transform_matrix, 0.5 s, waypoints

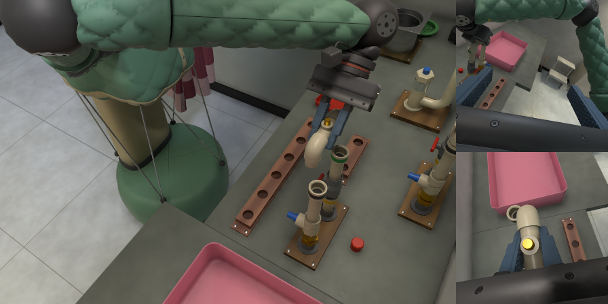R 801 -270 280, -1 -69 -72, -100 1 1, 23. L 561 40 454, 12 -96 -26, -97 -17 18, 110. Base. Camera 954 -723 817, -40 49 -77, 83 56 -8
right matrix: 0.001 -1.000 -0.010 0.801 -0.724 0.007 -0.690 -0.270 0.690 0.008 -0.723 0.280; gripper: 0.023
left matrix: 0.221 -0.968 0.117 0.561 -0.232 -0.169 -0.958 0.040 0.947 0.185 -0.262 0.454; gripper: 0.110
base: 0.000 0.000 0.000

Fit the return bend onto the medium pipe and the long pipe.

right matrix: 0.005 -1.000 0.000 0.832 -0.720 -0.004 -0.694 -0.304 0.694 0.003 -0.720 0.278; gripper: 0.012
left matrix: 0.220 -0.969 0.117 0.561 -0.232 -0.169 -0.958 0.040 0.947 0.183 -0.262 0.454
